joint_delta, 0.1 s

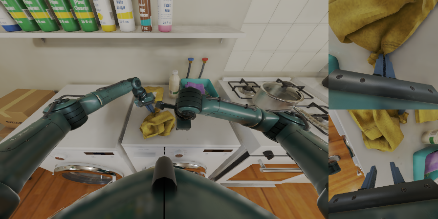R joints 65 28 -72 122 48 -104 -7, 422 -67 978, 42 0 -91, 91 -2 42, 36. L joints 71 16 -81 48 96 -71 -159, 590 73 866, -4 -40 -92, 8 91 -40, 3. Torso joints 428. Base. Head 0 45. Camera 110 0 1359, 71 0 -71, 0 -100 0

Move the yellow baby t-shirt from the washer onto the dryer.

R495515512512494510512500 L506512502524497493516497 B500500500
